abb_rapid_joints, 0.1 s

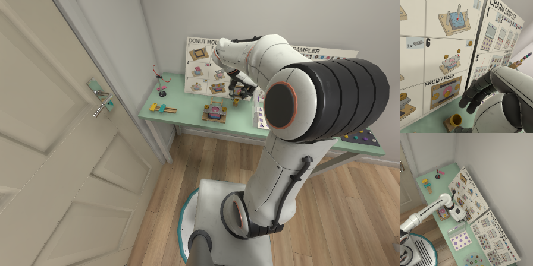R joints -16 12 101 -62 78 75, 624 32 74, 0 0 -100, 45 -90 0, 37, tips 21 37 176, 34 96 178, 9 95 178, -14 57 94, -31 56 85. Torso joints 330. Base. Camera 11 166 584, 55 7 -83, 13 -99 0
MoveAbsJ [-16.2,11.8,101.1,-62.4,77.5,74.8], vmax, fine, tool0;
g_MoveTo 37.1;
Set_thumb [20.8,37.2,176.5];
Set_index [33.8,95.7,177.9];
Set_middle [8.9,95.5,177.9];
Set_ring [-14.1,57.1,93.7];
Set_little [-30.6,55.8,84.7];
Set_torso [330.2];
Set_base [0.0,0.0,0.0];

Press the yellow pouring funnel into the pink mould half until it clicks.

MoveAbsJ [-16.2,12.2,101.1,-62.4,77.2,75.3], vmax, fine, tool0;
g_MoveTo 37.4;
Set_thumb [21.0,37.1,176.4];
Set_middle [8.9,96.0,177.3];
Set_ring [-14.1,57.0,93.5];
Set_little [-29.9,55.7,84.0];
Set_base [-0.1,0.1,0.0];
